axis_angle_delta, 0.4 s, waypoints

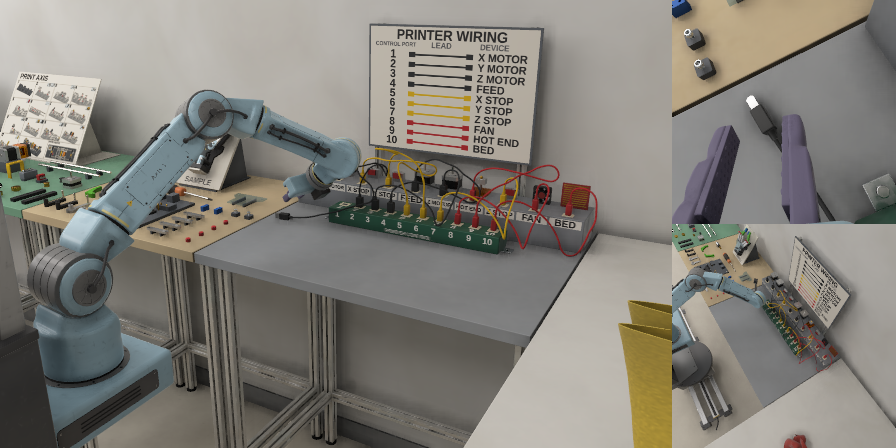R 673 -83 916, 21 76 -62, 96 -27 -1, 32. Base. Camera -639 -989 1419, 80 49 -34, 52 -86 -1

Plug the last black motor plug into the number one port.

position: -0.5 2.3 -3.3; rotation: 0.06 -0.02 -1.00 0.8
base: 0.0 0.0 0.0
